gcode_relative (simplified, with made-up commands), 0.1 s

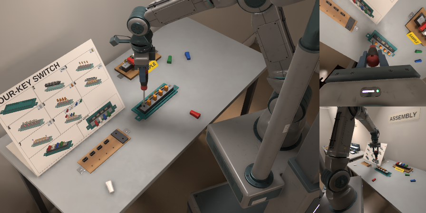R 356 397 207, 0 0 -100, 96 -30 0, 31. Base. Camera -538 646 1076, 63 -22 -75, -33 -95 1

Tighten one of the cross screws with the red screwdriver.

G91 G1 X-0.1 Y0.1 Z1.1 A0.0 B0.0 C8.1 S21.6
